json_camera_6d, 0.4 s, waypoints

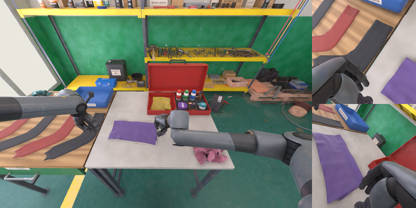R 27 144 646, 0 73 68, -47 -60 65, 26, tips 17 25 124, 25 68 125, 6 68 124, -13 41 67. L -333 135 648, 56 72 40, 76 -27 -59, 20, tips 16 -28 123, 25 -65 124, 6 -65 125, -13 -40 67. Base. Head 0 42. Camera 1461, 0 -74 -67
{"right": {"position": [0.027, 0.144, 0.646], "rotation": [-0.881, 0.324, -0.345, -0.474, -0.600, 0.645], "gripper": 0.026, "thumb": [0.017, 0.025, 0.124], "index": [0.025, 0.068, 0.125], "middle": [0.006, 0.068, 0.124], "ring": [-0.013, 0.041, 0.067]}, "left": {"position": [-0.333, 0.135, 0.648], "rotation": [0.317, -0.635, 0.705, 0.762, -0.272, -0.587], "gripper": 0.020, "thumb": [0.016, -0.028, 0.123], "index": [0.025, -0.065, 0.124], "middle": [0.006, -0.065, 0.125], "ring": [-0.013, -0.040, 0.067]}, "base": [0.000, 0.000, 0.000], "head": [0.001, 0.734]}

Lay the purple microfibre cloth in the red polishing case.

{"right": {"position": [0.028, 0.141, 0.644], "rotation": [-0.869, 0.338, -0.360, -0.494, -0.592, 0.636], "gripper": 0.026, "thumb": [0.017, 0.025, 0.124], "index": [0.026, 0.069, 0.124], "middle": [0.006, 0.068, 0.124], "ring": [-0.013, 0.041, 0.066]}, "left": {"position": [-0.336, 0.132, 0.644], "rotation": [0.338, -0.629, 0.700, 0.768, -0.245, -0.591], "gripper": 0.020, "thumb": [0.016, -0.029, 0.123], "index": [0.025, -0.065, 0.124], "middle": [0.006, -0.065, 0.125], "ring": [-0.013, -0.040, 0.067]}, "base": [0.000, 0.000, 0.000], "head": [-0.001, 0.734]}
